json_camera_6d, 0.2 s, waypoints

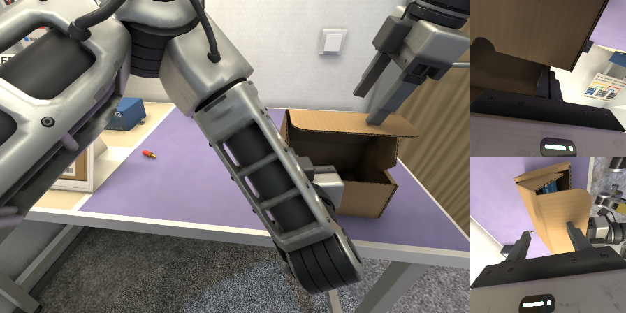R 220 -89 352, -18 66 73, -13 72 -68, 71. L 100 -3 406, 3 -52 85, -100 6 8, 2. Base. Head 18 34. Camera 347, 0 -83 -56
{"right": {"position": [0.220, -0.089, 0.352], "rotation": [0.975, 0.219, 0.044, -0.131, 0.721, -0.680], "gripper": 0.071}, "left": {"position": [0.100, -0.003, 0.406], "rotation": [0.089, 0.851, 0.517, -0.995, 0.058, 0.076], "gripper": 0.002}, "base": [0.000, 0.000, 0.000], "head": [0.320, 0.599]}

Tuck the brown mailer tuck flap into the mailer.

{"right": {"position": [0.221, -0.067, 0.368], "rotation": [0.974, 0.222, 0.046, -0.131, 0.719, -0.683], "gripper": 0.072}, "left": {"position": [0.101, -0.003, 0.405], "rotation": [0.080, 0.854, 0.515, -0.996, 0.051, 0.071], "gripper": 0.000}, "base": [-0.001, 0.000, 0.000], "head": [0.301, 0.598]}
